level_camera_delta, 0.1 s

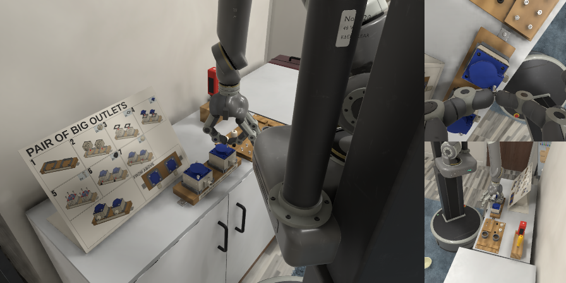R 45 549 764, 0 100 0, 98 0 -19, 1, tips 0 -14 158, 30 100 173, 0 10 160, -30 100 173. Base. Camera 674, 0 58 81, 100 1 0

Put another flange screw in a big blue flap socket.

R490517485500500501499t500504498i500500500m500494497r500499500 B500500500
